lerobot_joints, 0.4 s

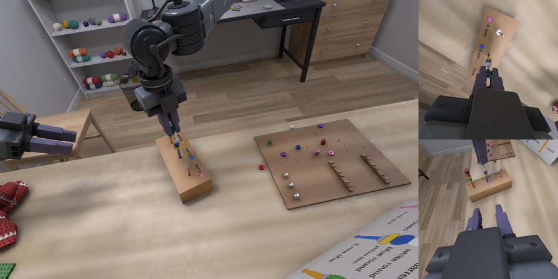R joints 2 68 -65 99 -20 28 10, 210 -225 191, 6 85 -52, 100 -7 0, 30. L joints -9 11 -45 103 -29 -88 94, 226 9 164, 1 0 -100, 31 -95 0, 12. Torso joints 786. Base. Camera 648 17 512, -70 14 -70, 29 95 -10
{"right_j1.pos": 2.1, "right_j2.pos": 68.2, "right_j3.pos": -64.9, "right_j4.pos": 99.2, "right_j5.pos": -19.8, "right_j6.pos": 27.8, "right_j7.pos": 9.6, "right_grip.pos": 32, "left_j1.pos": -9.1, "left_j2.pos": 10.8, "left_j3.pos": -45.0, "left_j4.pos": 102.7, "left_j5.pos": -29.3, "left_j6.pos": -88.2, "left_j7.pos": 93.6, "left_grip.pos": 12, "t1.pos": 786.0, "forward.pos": 0.0, "left.pos": 0.0, "turn_left.pos": 0.0}

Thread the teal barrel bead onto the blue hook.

{"right_j1.pos": 2.1, "right_j2.pos": 68.2, "right_j3.pos": -64.9, "right_j4.pos": 99.1, "right_j5.pos": -19.8, "right_j6.pos": 27.8, "right_j7.pos": 9.6, "right_grip.pos": 32, "left_j1.pos": -7.2, "left_j2.pos": 11.7, "left_j3.pos": -47.3, "left_j4.pos": 99.3, "left_j5.pos": -28.0, "left_j6.pos": -85.0, "left_j7.pos": 94.6, "left_grip.pos": 31, "t1.pos": 786.0, "forward.pos": 0.0, "left.pos": 0.0, "turn_left.pos": 0.0}
